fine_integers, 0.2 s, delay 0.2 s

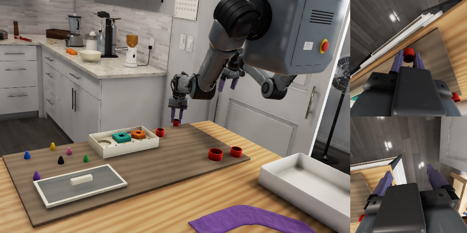R 567 -378 184, 20 -5 -98, 0 -100 5, 94. L 543 -5 45, 0 -1 -100, -72 -69 0, 30. Base. Camera -602 975 608, 72 -61 -34, -61 -78 11
56733,-37793,18419,30791,13,3123,9400,54344,-457,4484,28843,-12317,25,2950,0,0,0

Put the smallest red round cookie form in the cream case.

56735,-37791,18420,30792,13,3124,9400,53935,2324,10215,28847,-12313,6,2517,-13,4,0
